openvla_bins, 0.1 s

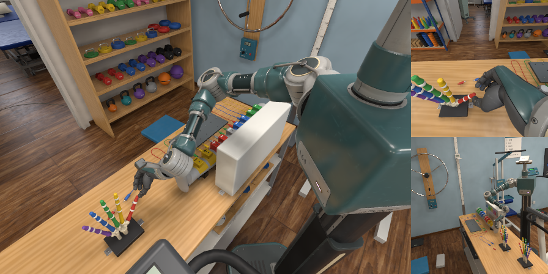R -233 188 729, -44 85 29, -51 -50 70, 22, tips 15 29 124, 21 66 125, 4 66 125, -12 66 122, -27 68 110. Base. Camera 1577, -1 -73 -68

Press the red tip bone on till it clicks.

128 128 128 128 128 128 58 128 128 128 128 128 128 128 128 128 128 128 128 128 128 128 128 128 128
